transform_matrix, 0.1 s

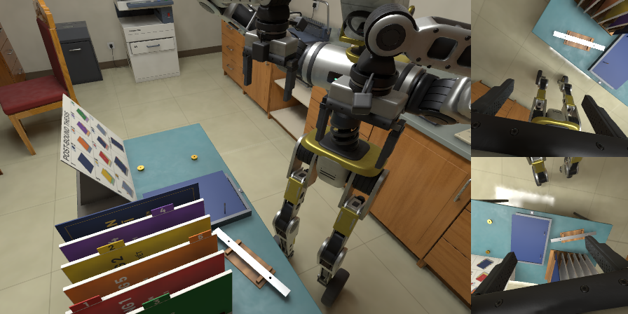R 322 -115 452, 0 0 -100, 0 100 0, 110. L 383 129 433, 0 0 -100, 0 -100 0, 110. Base. Camera 839 251 755, -57 -51 -64, -67 74 1
right matrix: -1.000 0.000 0.000 0.322 0.000 1.000 0.000 -0.115 0.000 0.000 -1.000 0.452; gripper: 0.110
left matrix: 1.000 0.001 0.000 0.383 0.001 -1.000 -0.001 0.129 0.000 0.001 -1.000 0.433; gripper: 0.110
base: 0.000 0.000 0.000

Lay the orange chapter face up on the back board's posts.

base: 0.057 0.001 0.057
